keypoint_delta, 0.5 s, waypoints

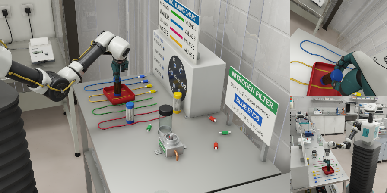R -126 769 1471, -1 100 0, -8 0 100, 25, tips 15 28 124, 24 68 125, 7 68 125, -10 42 56, -22 42 51. Base. Camera 865, 0 51 86, 100 0 0

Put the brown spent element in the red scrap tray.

R500507500499499516501499486t503520493i498489497m499489496r500500500l500500500 B500500500
